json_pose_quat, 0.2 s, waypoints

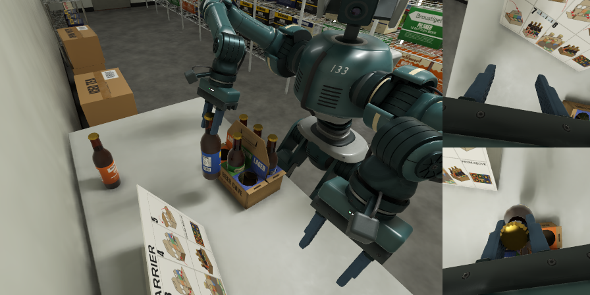R 486 -27 1105, 30 5 -95, 17 -99 0, 30. L 506 392 1121, 31 2 -95, 11 -99 2, 61. Base. Camera 743 464 1507, -39 -65 -65, -86 51 1
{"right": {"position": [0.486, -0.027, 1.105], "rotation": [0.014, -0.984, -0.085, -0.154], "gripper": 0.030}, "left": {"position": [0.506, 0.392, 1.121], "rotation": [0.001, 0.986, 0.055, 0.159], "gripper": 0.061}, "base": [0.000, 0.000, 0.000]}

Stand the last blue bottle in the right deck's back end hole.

{"right": {"position": [0.455, 0.011, 1.107], "rotation": [0.013, -0.986, -0.070, -0.154], "gripper": 0.020}, "left": {"position": [0.505, 0.391, 1.121], "rotation": [0.002, 0.985, 0.055, 0.161], "gripper": 0.062}}
